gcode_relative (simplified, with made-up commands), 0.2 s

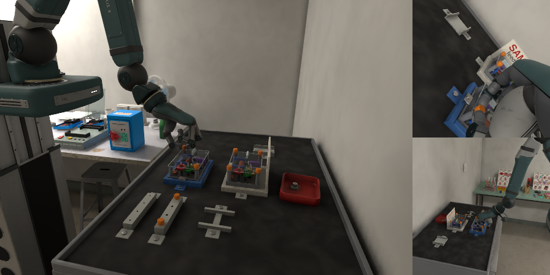R 506 -23 41, 12 -10 -99, 99 5 11, 0, tips 18 35 106, 19 57 108, 6 44 63. Base. Camera 711 -655 315, -21 92 -33, 97 23 1

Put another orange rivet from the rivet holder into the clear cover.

G91 G1 X0.0 Y0.0 Z0.0 A0.0 B0.0 C0.0 S0.0
M100 (thumb) -1.0 -4.5 1.3
M100 (index) -0.4 2.6 1.5
